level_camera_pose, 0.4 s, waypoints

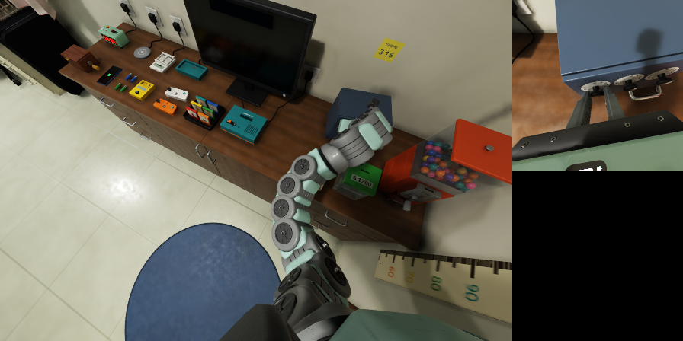R 379 620 428, 18 84 52, 97 -7 -23, 25. Base. Camera 742, 0 93 36, 100 0 0
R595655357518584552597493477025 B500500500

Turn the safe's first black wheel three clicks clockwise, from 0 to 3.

R595656357515584551597497477017
